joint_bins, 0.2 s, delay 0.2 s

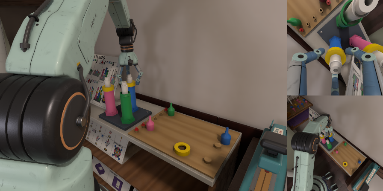R joints -48 41 75 -6 60 -75, 393 444 171, -1 -1 -100, -58 82 0, 62, tips 0 -39 147, 34 19 147, -34 19 147. Torso joints 284. Base. Camera -22 -268 448, 52 75 -40, 81 -59 -5

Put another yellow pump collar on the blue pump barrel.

128 128 128 127 128 46 110 128 128 128 128 128 128 128 128 128 128 128 128 128
